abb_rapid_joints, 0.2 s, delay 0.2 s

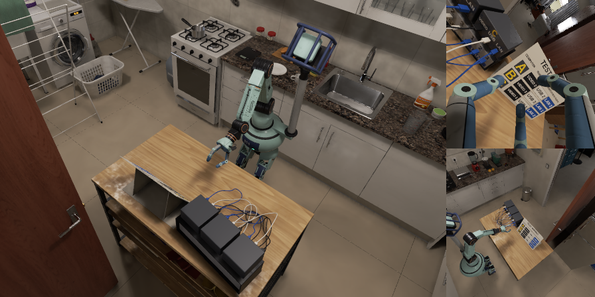R joints -13 10 124 30 -28 41, 590 82 281, 91 -1 -42, 17 -90 40, 63, tips 0 -39 147, 34 20 147, -34 19 147. Torso joints 291. Base. Camera 1478 800 1574, -56 -41 -72, -64 76 6
MoveAbsJ [-13.2,9.5,123.7,29.7,-27.7,41.3], vmax, fine, tool0;
g_MoveTo 62.9;
Set_thumb [0.0,-39.3,146.9];
Set_index [34.4,20.2,146.5];
Set_middle [-33.9,19.5,147.1];
Set_torso [290.9];
Set_base [0.0,0.0,0.0];

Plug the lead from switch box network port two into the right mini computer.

MoveAbsJ [-3.7,-0.2,130.2,15.9,-21.9,50.1], vmax, fine, tool0;
Set_thumb [0.0,-39.4,146.9];
Set_index [34.5,20.2,146.5];
Set_middle [-34.1,19.4,147.1];
Set_base [0.2,0.0,0.0];
